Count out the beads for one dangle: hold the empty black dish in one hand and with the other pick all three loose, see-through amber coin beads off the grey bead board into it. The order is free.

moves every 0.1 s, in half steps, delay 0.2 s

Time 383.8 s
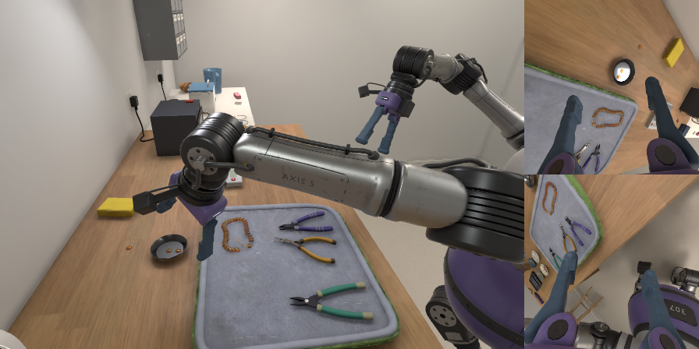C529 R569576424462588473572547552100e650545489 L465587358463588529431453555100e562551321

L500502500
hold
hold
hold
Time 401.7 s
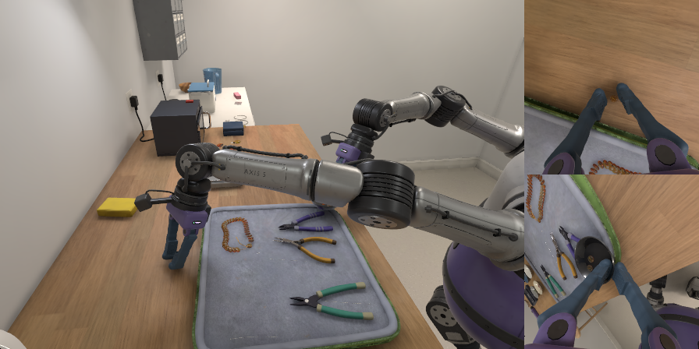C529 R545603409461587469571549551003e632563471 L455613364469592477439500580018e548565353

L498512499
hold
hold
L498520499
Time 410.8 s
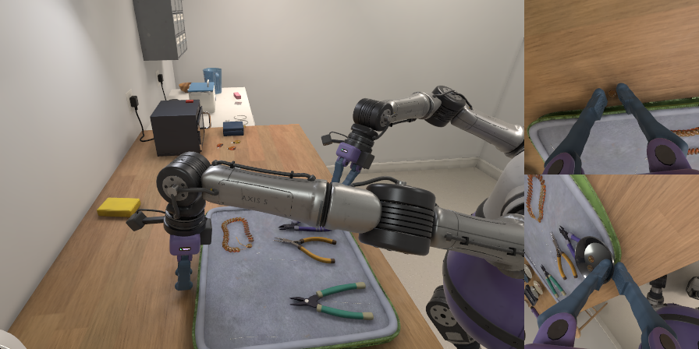C529 R545603409461587469571549551003e632563471 L463612352487599497473500596015e548567341

L500510500500484496500
L500510500
L500512500
L500518500
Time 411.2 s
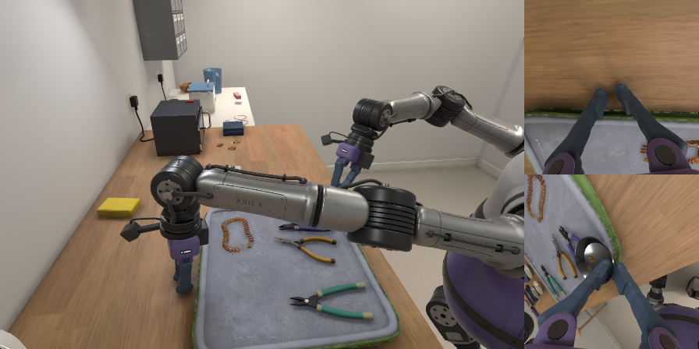C529 R545603409461587469571549551003e632563471 L462614352491599496461500592015e546571346

hold
hold
L500518500501500498493
hold
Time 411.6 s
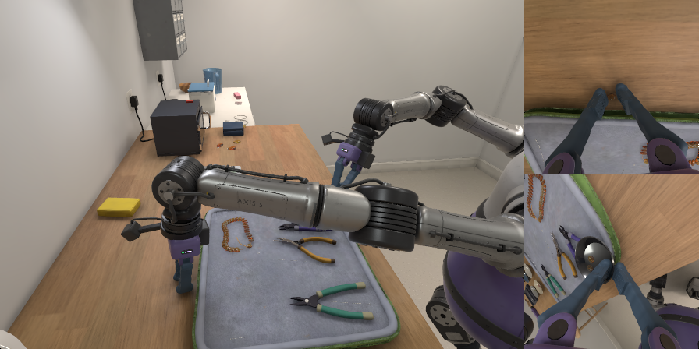C529 R545603409461587469571549551003e632563471 L462614352490599496461500592015e546570345

hold
hold
L498518504501502498497
hold
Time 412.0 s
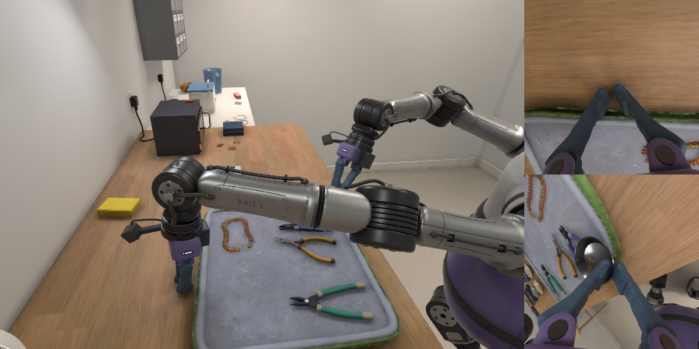C529 R545603409461587469571549551003e632563471 L463614352490599496461500592009e547570345

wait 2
L498516504
L498506504500500500500
L496496503498500504500
L497484501496502507500
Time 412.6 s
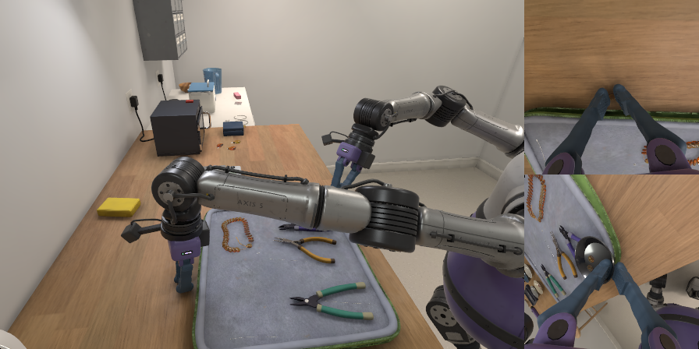C529 R545603409461587469571549551003e632563471 L463614352490599496461500592008e547570344

L500468500496500509500
L507458504497500512500
L517454511496500513500
L541460526499500506500
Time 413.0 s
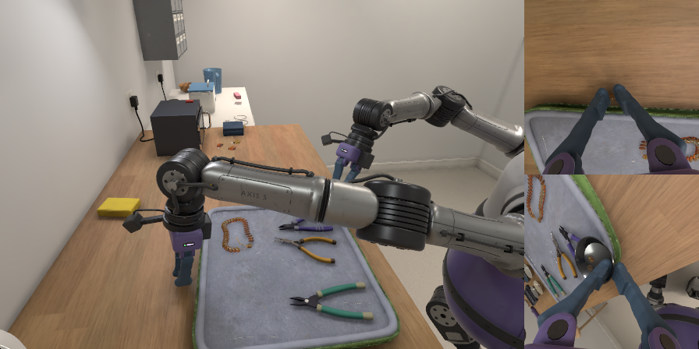C529 R545603409462587469571549551003e632563471 L463608353484598493462500592008e550564339

L563470544503500495500e532456467
L577482553506500487500e528464474
L582486560508500484500
L584490561508500484500
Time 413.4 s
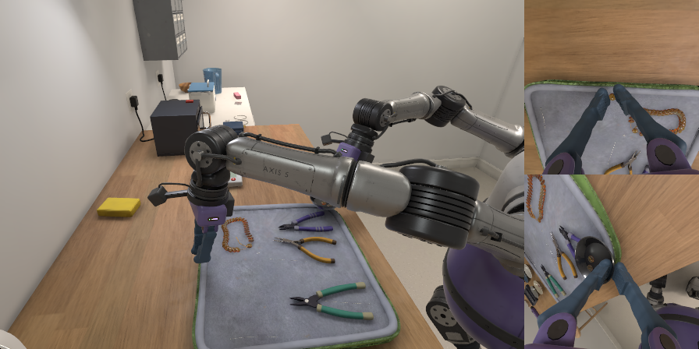C529 R545603409462587469571549551003e632563471 L475601361484599495461499592008e557554331

L586490562509500482500
L586490562511500483500
L586490562511500483500
L586490562509502482500
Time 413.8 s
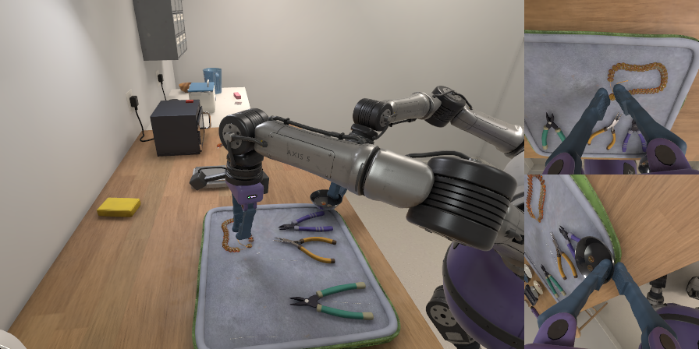C529 R545603409462587469571549551003e632563471 L494599375496600501461498592008e561550326

L585490564509502482500e511484501
L585490564511500483500
L586490562508500484500
L580492559506500487500
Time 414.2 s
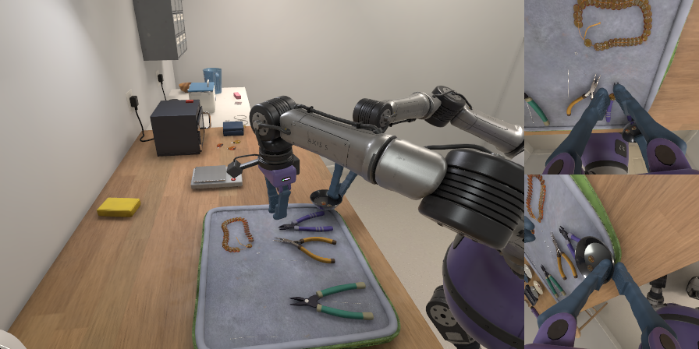C529 R545603409461587469571549551003e632563471 L514596388508599507461496592008e563547325

L575494556
L569496551502500496500e502496505
L558500541e497502505
L541514529
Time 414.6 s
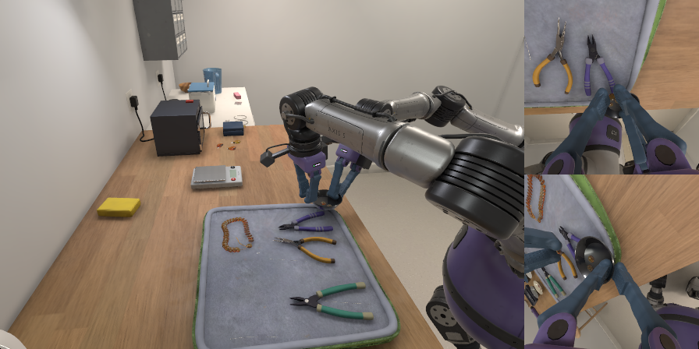C529 R545603409461587469571549551003e632563471 L531595400513599510461496592008e565545326

L528524520
L514526511
L503522504
L500514500
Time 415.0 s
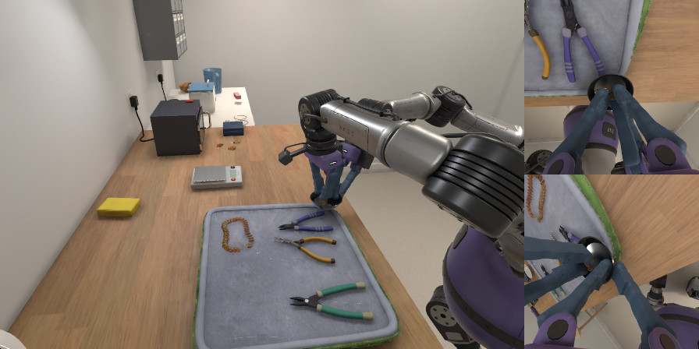C529 R545603409461587469571549551003e632563471 L537599405513599510461496592008e564545327

hold
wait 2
L498500499500500500507
hold
L500500500
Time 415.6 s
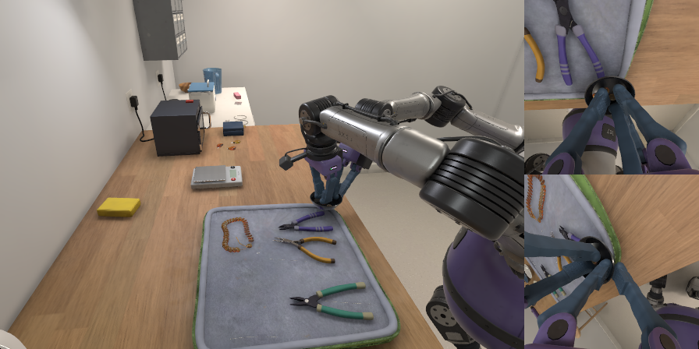C529 R545603409461587469571549551003e632563471 L537601405514599510461496592008e564546327

hold
L500488500502502501500
L498468499
L498462495506510501503
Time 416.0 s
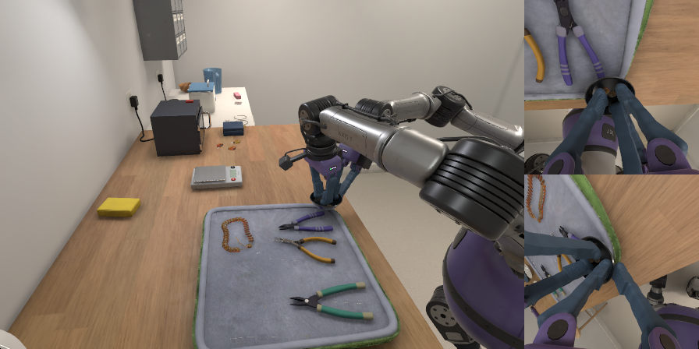C529 R545603409461587469571549551003e632563471 L537601405514599510461496592015e564545327

L496476489515526505500
L494490484521536508500
L495496482523540507500
L495498482525542508500
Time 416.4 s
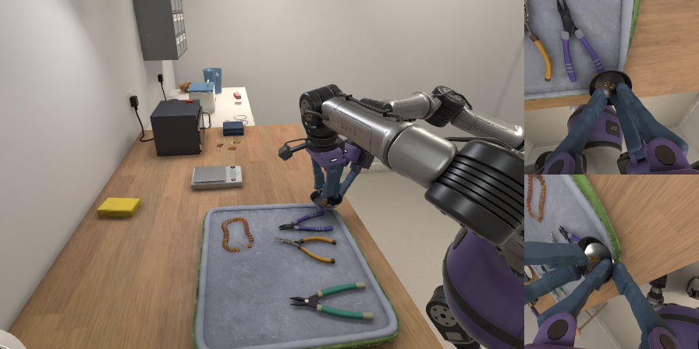C529 R545603409461587469571549551003e632563471 L537594403513598517474487596018e564548321

L494498481525542508500
L495498482524540510500
L496500485522538509500
L497500488519534507500
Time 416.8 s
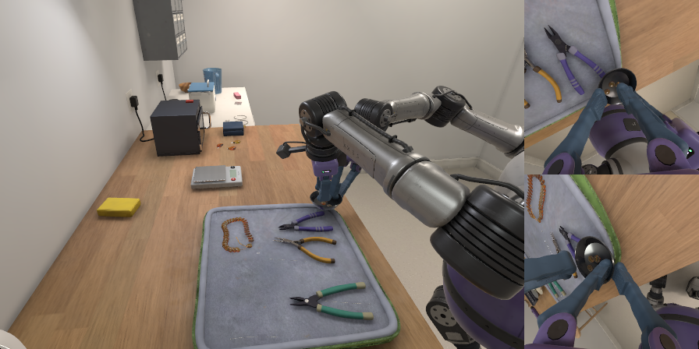C529 R545603409461587469571549551003e632563471 L535594399514594531507468595018e563558311

L496500489515528505500
L498498490513522504500
L500498491510518503500
L500500496506512501500
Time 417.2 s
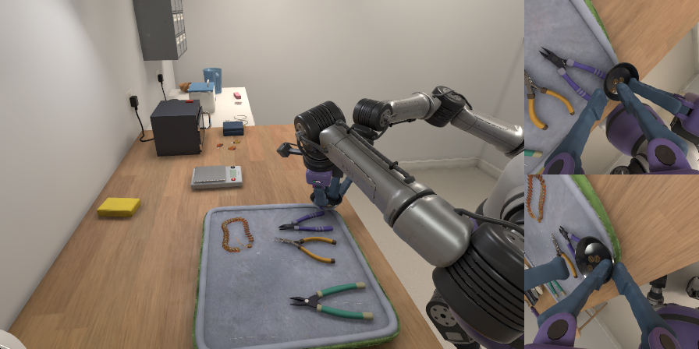C529 R545603409461587469571549551003e632563471 L535594397518590540531456584018e563564307

L499500497504508502500
L499500497502504501500
hold
hold
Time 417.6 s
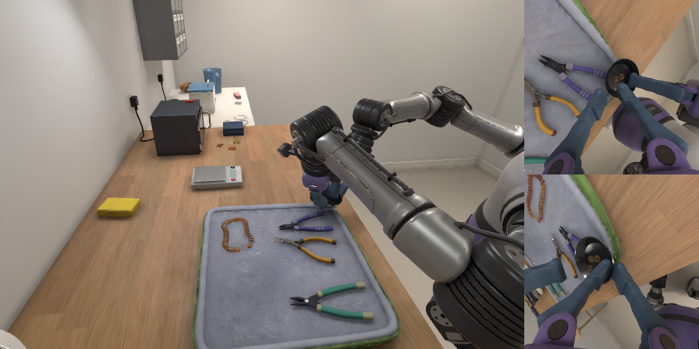C529 R545603409461587469571549551003e632563471 L535593395520588542539453579018e563566306

L500514504
L501530507
L503534508
L505530507
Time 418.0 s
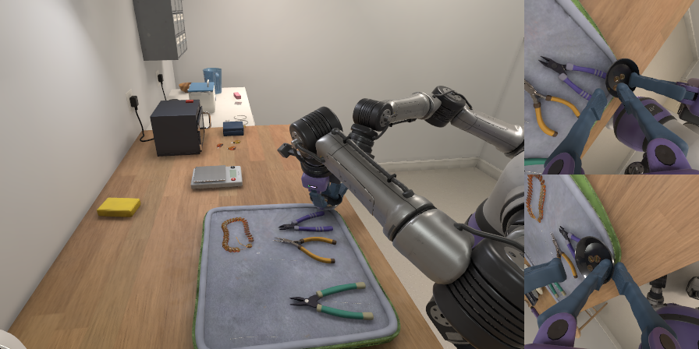C529 R545603409461587469571549551003e632563471 L535596396521588543538453579018e563567306

L504524506
L502520505
hold
hold
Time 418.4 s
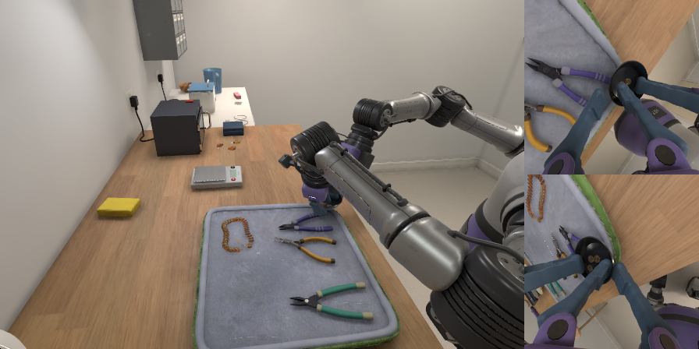C529 R545603409461587469571549551003e632563471 L535602398521588543538453579018e562568305

L500500500500500500482
L500500500
hold
hold
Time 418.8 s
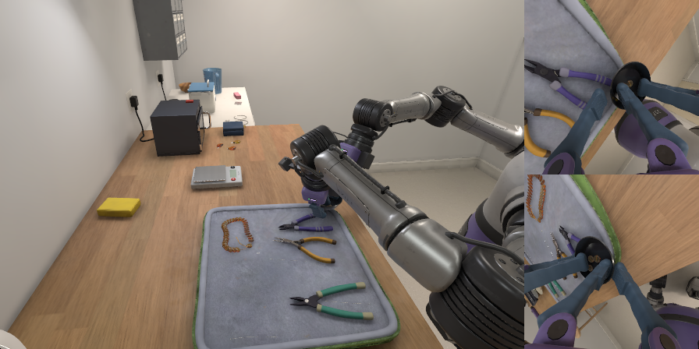C529 R545603409461587469571549551003e632563471 L535603398521588542538453579014e562569305

hold
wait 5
R501500503500500500512
hold
hold
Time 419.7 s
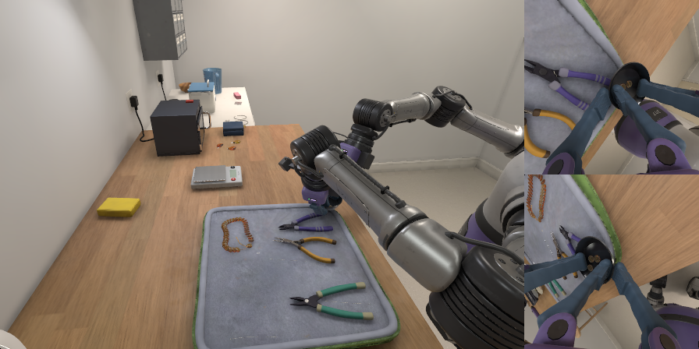C529 R545603409461587469571549551005e632563471 L535603398521588542538453579004e562569305

hold
R504490502
R510472507
R520456514
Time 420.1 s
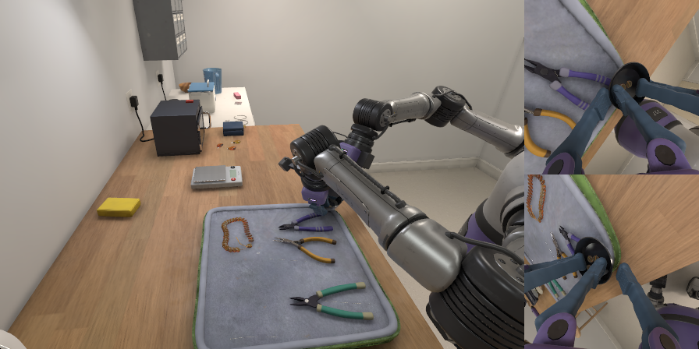C529 R545602410461587469571549551018e633563471 L535603398521588542538453579004e562569305

R533446523
R548444530500500500540 L494500499500498500500
R557448534500500500540 L480500495499492502500
R557454534501500498540 L464500487499486502500
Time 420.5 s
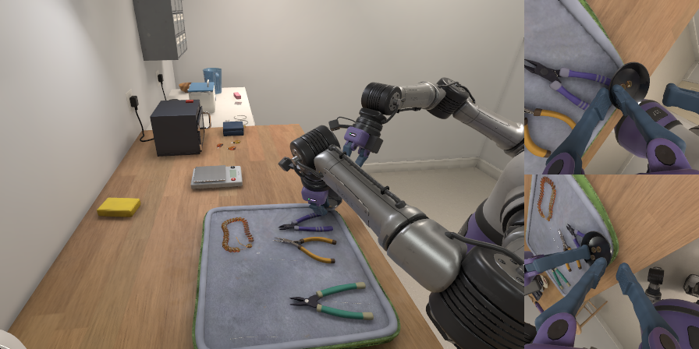C529 R552591414461587469570550551020e638556478 L535603398521588543538453580004e562569305

R550458531501500498540 L451498483500482500500
R541464525501500498540 L437498478500478500500
R536472522501500498524 L424500474500472500500
R528478516 L414500471500468500500
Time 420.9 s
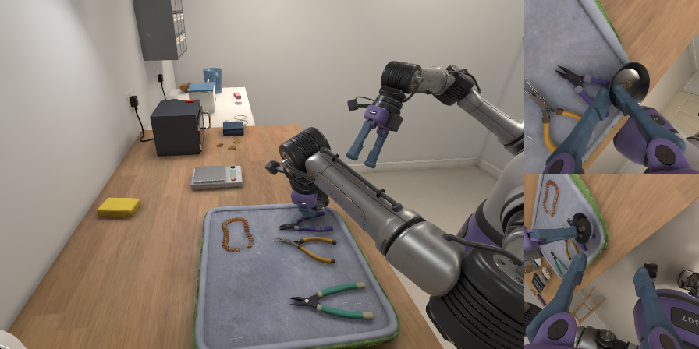C529 R564581421461587470571549551097e646550487 L524603394514588545527453584004e562569305

R521484512 L408500469499466502500
R514490509 L407500468499466502500
L405498467499466502500
L404498469499464502500
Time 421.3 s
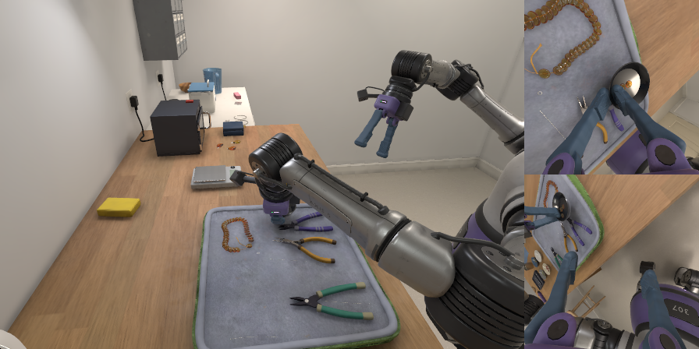C529 R569577424461587470571549551100e650548491 L504602387503588547505453588004e561567308

L404498469501464503500
L407498468501464503500
L407500468500464500500
L408500469500466500500
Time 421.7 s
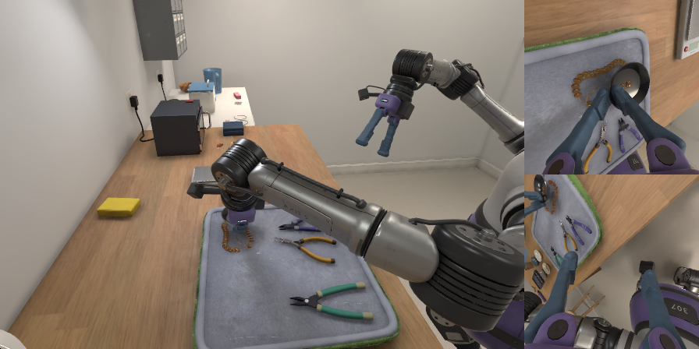C529 R569577424462587470571549551100e650548491 L483602380490588546481453586004e557565315

L412498470499468502500
L420500472499470502500
L429506477499474502500
L440516482499480502500
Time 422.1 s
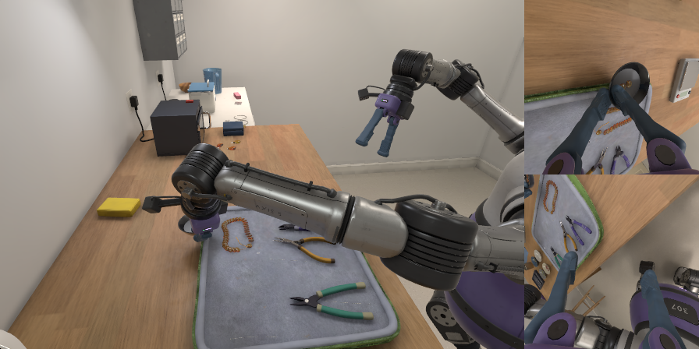C529 R569577424461587470571549551100e650548491 L463602373480588542460453579004e551565329

L457528488499484502500
L473536491499490502500
L485534495502494501500
L494528499
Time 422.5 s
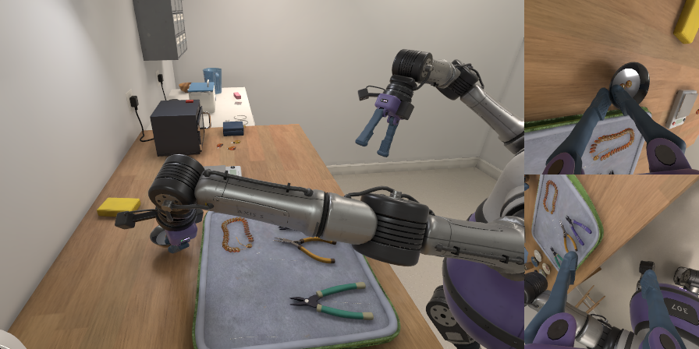C529 R569577424462587470571549551100e650548491 L454608370474588538451453574004e547572340

L498522499500500500500
L500514500
hold
hold
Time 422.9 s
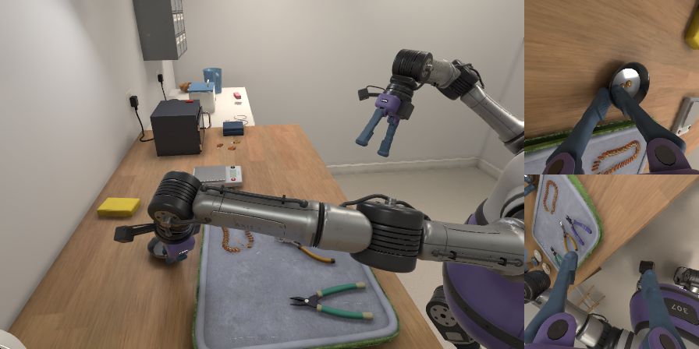C529 R569577424462587470571549551100e650548491 L453613370473588539451453573004e546574339

hold
hold
L500500500500500500512
hold
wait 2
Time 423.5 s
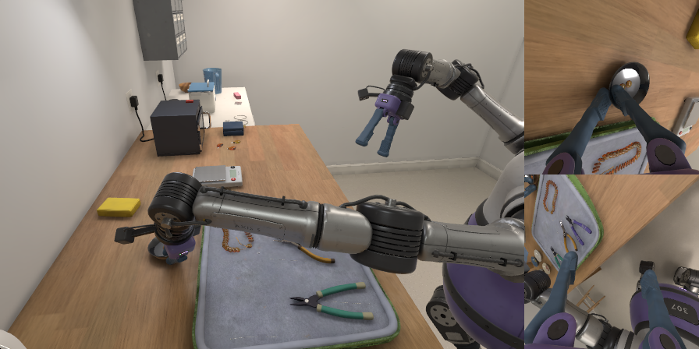C529 R569577424462587470571549551100e650548491 L453613370473588539451453573004e546574339

hold
hold
L502504496
L504492493
L508476488
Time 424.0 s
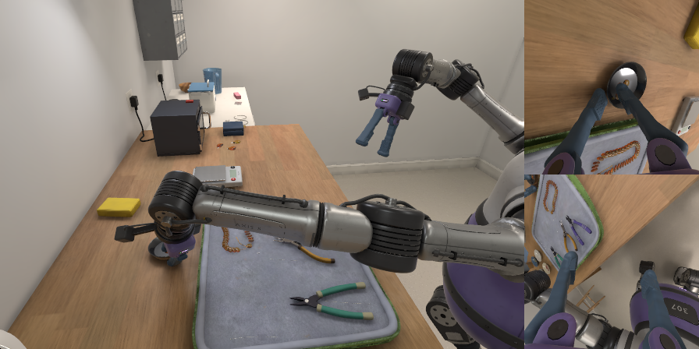C529 R569577424462587470571549551100e650548491 L453612370473588539451453573017e546573339

L517458484
L528446480500500500540
L540442477500500500540
L550444475500500500540
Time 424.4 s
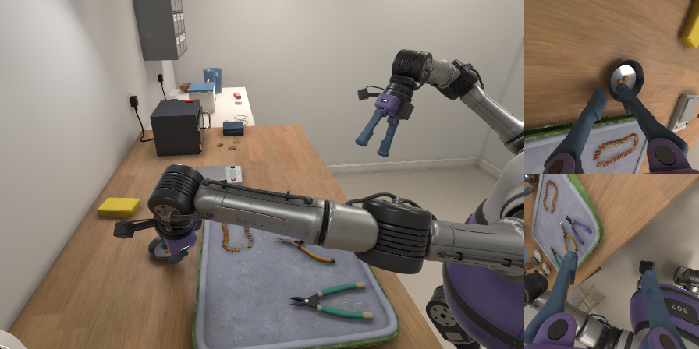C529 R569577424462587470571549551100e650548491 L455605367473588539451453573018e549568333

L551452478500500500540
L545458480500500500540
L537466483499500497540
L531472486499500497540
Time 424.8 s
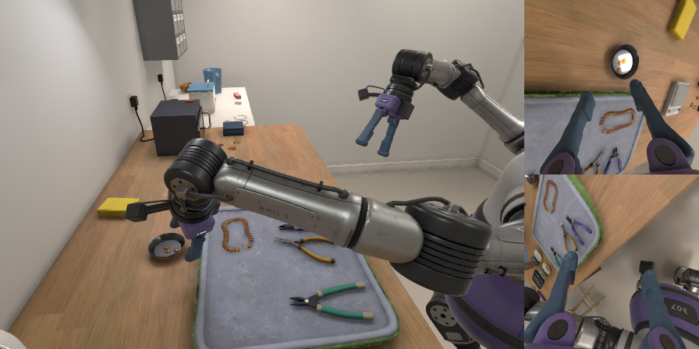C529 R569577424462587470571549551100e650548491 L466594362472588539451453573058e557562318

L522478491500502500526
L515484492
L509492495
hold
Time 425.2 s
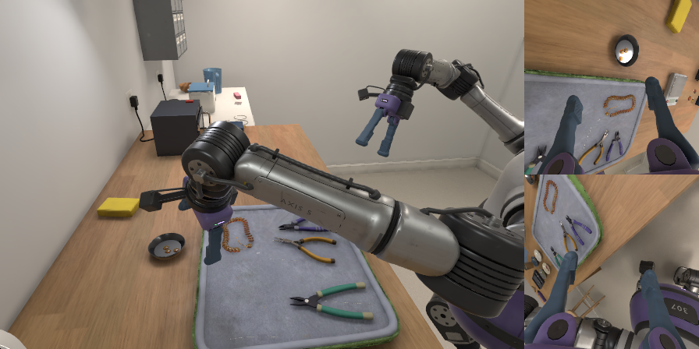C529 R569577424462587470571549551100e650548491 L472588359473588539451453573100e560561313

hold
hold
hold
hold
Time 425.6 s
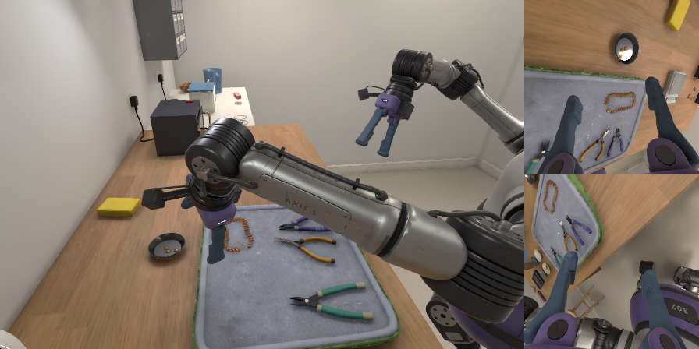C529 R569577424462587470571549551100e650548491 L473587359473588539451453573100e560561313

hold
hold
hold
hold
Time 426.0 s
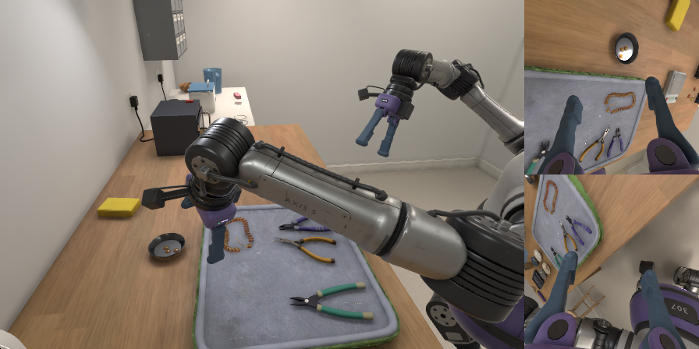C529 R569577424462587470571549551100e650548491 L473587359473588539451453573100e560561313

hold
hold
hold
hold
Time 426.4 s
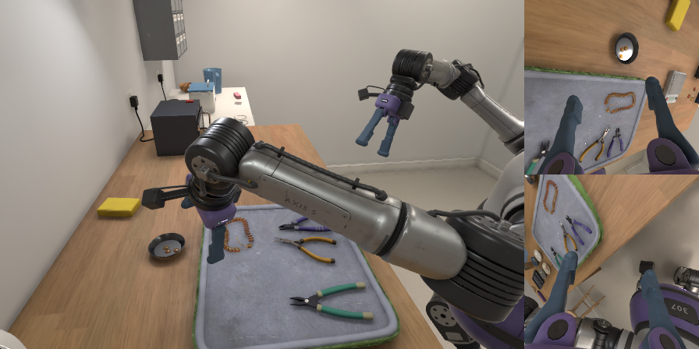C529 R569577424462587470571549551100e650548491 L473587359473588539451453573100e560561313

done
